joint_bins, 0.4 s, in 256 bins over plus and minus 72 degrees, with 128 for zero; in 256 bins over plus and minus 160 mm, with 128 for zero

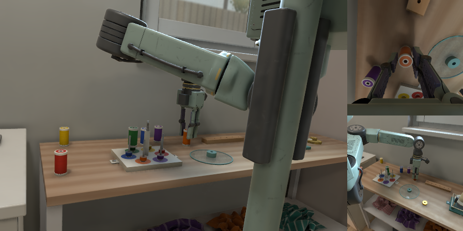R joints -45 106 92 111 76 82 5, 681 -90 49, 0 0 -100, -94 -34 0, 32. Torso joints 618. Base. Camera -125 406 280, 87 -47 -18, -46 -88 9

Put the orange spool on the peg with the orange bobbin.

128 128 127 128 127 128 128 47 128 128 128 128
